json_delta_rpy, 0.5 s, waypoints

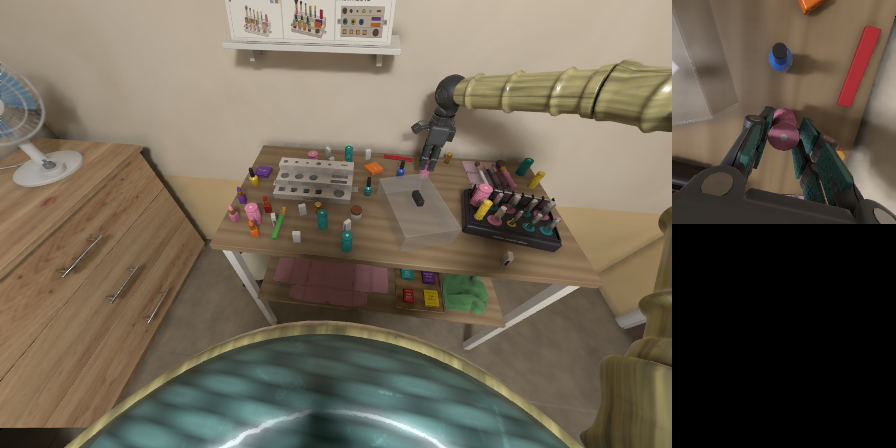R 886 -178 64, 0 0 -100, 99 -11 0, 35. Camera 126 13 583, 63 11 -77, 18 -98 0

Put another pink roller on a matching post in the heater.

{"arm": {"position": {"x": -1.4, "y": -0.8, "z": 33.2}, "grip": 0.23}}
